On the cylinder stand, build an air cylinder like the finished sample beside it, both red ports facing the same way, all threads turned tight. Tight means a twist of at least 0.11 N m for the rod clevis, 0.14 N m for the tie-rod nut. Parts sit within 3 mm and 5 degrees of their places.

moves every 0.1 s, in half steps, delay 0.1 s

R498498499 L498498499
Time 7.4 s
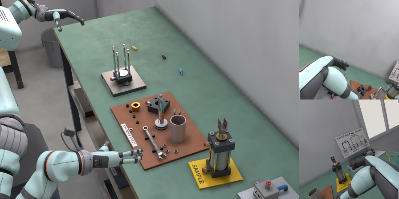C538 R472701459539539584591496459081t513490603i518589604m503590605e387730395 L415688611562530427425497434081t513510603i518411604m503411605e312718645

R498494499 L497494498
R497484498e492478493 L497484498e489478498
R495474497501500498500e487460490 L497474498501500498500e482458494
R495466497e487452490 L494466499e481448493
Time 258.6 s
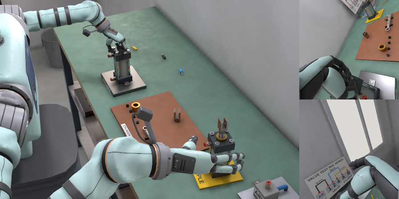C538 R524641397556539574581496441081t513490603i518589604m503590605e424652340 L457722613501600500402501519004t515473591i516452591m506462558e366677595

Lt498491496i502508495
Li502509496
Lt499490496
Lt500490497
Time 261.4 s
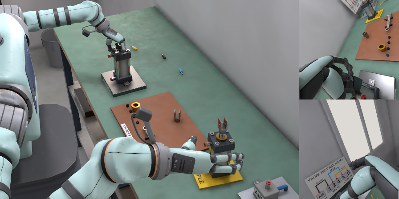C538 R524641397556539574581496441081t513490603i518589604m503590605e424652340 L456722613501600500402501519003t508473591i523453591m506462558e366677595

Lt507502500i494496500
Lt509502500i492497500
Lt507500500i494500500
Lt503497499i497504499
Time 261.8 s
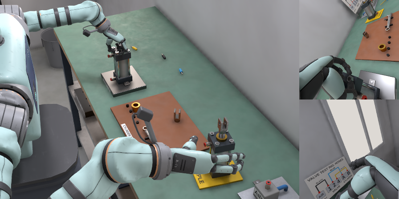C538 R524641397556539574581496441081t513490603i518589604m503590605e424652340 L457723613500600500402501519008t512476591i518448591m506462558e366677595

Lt501493498i500509498
Lt501490497i502510497
Lt499492498
Li501508496
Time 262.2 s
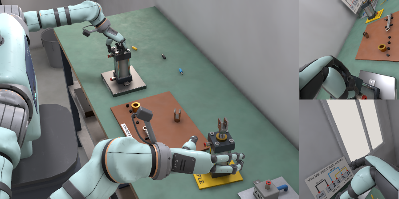C538 R524641397556539574581496441081t513490603i518589604m503590605e424652340 L457722613501600500402501519004t516473590i516452591m506462558e366677595

Lt498492497
Li501508496
Lt498491497
Li503508496
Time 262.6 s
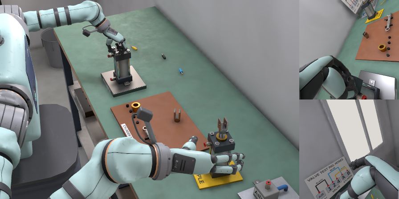C538 R524641397556539574581496441081t513490603i518589604m503590605e424652340 L457722613501600500402501519004t514473591i515452591m506462558e366677595

Li502509496
Lt499490496
hold
Lt498500500i502499500
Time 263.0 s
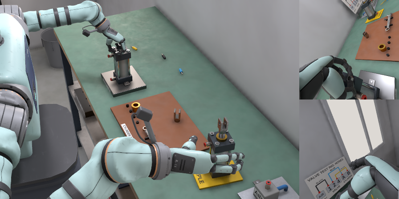C538 R524641397556539574581496441081t513490603i518589604m503590605e424652340 L456722613501600500402501519001t510472591i521454591m506462558e366677595

Lt497502500i503496500
Lt497503500
Lt500502500i500496500
Lt505503500i496496500
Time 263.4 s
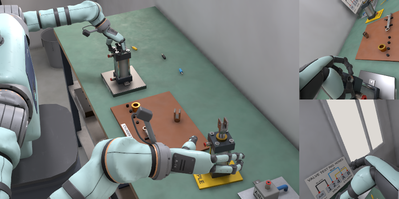C538 R524641397556539574581496441081t513490603i518589604m503590605e424652340 L457722613501600500402501519004t507473591i523452591m506462558e366677595

Lt508503500i492497500
Lt509502500
Lt506498499i496502499
Lt502494498i499507498
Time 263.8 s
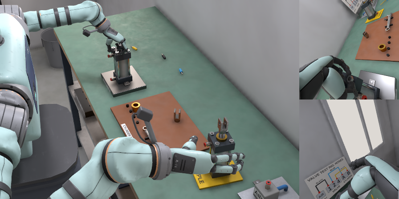C538 R524641397556539574581496441081t513490603i518589604m503590605e424652340 L457723613500600500402501519009t514476591i517448591m506462558e366677595

Lt500490497i501510497
Lt498491497i501509497
hold
Li502508496
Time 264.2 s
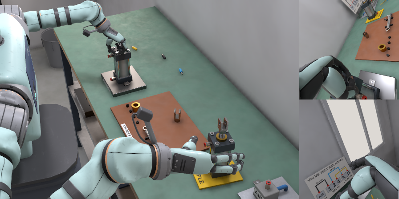C538 R524641397556539574581496441081t513490603i518589604m503590605e424652340 L457722613500600500402501519004t516473590i515451591m506462558e366677595

Lt498492497
Li502509496
Lt498491497
Li501509496
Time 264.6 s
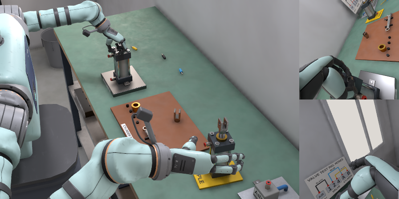C538 R524641397556539574581496441081t513490603i518589604m503590605e424652340 L457722613501600500402501519003t513473591i517452591m506462558e366677595

hold
Lt500490497
Lt498499499i503502499
Lt496501499i504499499
